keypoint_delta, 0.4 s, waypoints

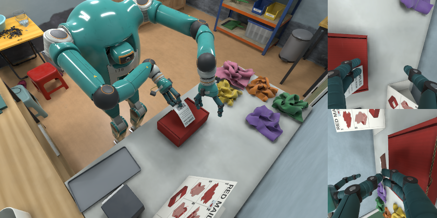R 85 695 562, 62 47 -63, -33 88 33, 0, tips 0 -7 145, 12 5 146, -12 7 146. L 218 670 517, 21 95 -22, 67 -31 -67, 92, tips 0 55 145, 12 -54 147, -12 -53 147. Base. Camera 1633, 1 79 61, 100 -2 0

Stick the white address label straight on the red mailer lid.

R495519503504491498502499500t500507496i500493497m500495498 L487508490502499495497501503t500500500i500499500m500500500 B500500500
